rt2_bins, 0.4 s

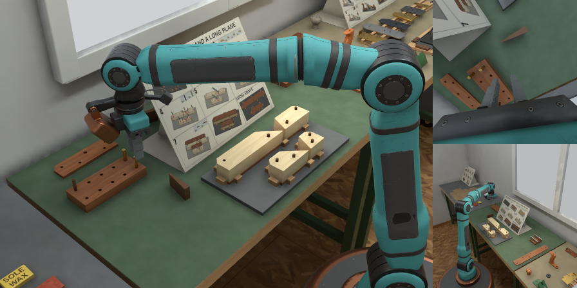R 733 56 985, -1 0 -100, -64 76 0, 26. Base. Camera 340 978 1730, 17 -79 -60, -98 -20 -1

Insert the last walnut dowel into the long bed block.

0 196 153 131 128 127 128 196 128 128 128
